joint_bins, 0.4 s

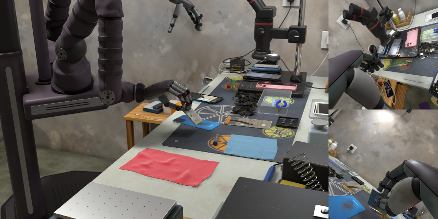R joints 50 23 -31 137 129 90 -172, 377 -534 81, 69 -32 -64, 58 -27 76, 0, tips 16 35 138, 21 50 140, 4 48 140, -12 46 135, -27 48 121. L joints -90 55 -66 92 16 41 28, 554 -111 266, 0 0 -100, -100 0 0, 114, tips 15 24 137, 21 -109 141, 4 -109 141, -13 -110 136, -28 -111 118. Torso joints 430. Camera -153 -1778 564, 32 88 -34, 94 -35 -3

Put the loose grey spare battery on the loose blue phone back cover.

58 151 94 139 182 142 130 0 128 128 128 128 128 128 128 128 128 128 128 128 128 128 128 128 128 128 128 128 128 128 255 128 128 128 128 128 128 128 128 128 128 128 128 128 128 128 128
